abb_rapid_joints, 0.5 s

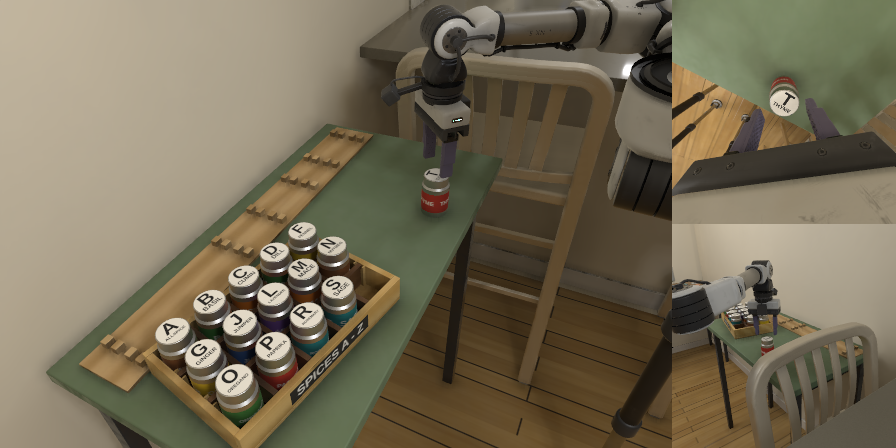R joints 91 95 -80 132 -81 94 -6, 561 -152 111, 1 -2 -100, 73 -68 2, 58. Torso joints 586. Base. Camera 297 578 585, 44 -65 -62, -86 -51 -7
MoveAbsJ [91.2,95.0,-80.3,131.8,-80.7,94.2,-5.8], vmax, fine, tool0;
g_MoveTo 58.4;
Set_torso [586.1];
Set_base [0.0,0.0,0.0];

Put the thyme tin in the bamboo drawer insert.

MoveAbsJ [91.2,93.0,-83.0,132.4,-84.1,93.5,-5.5], vmax, fine, tool0;
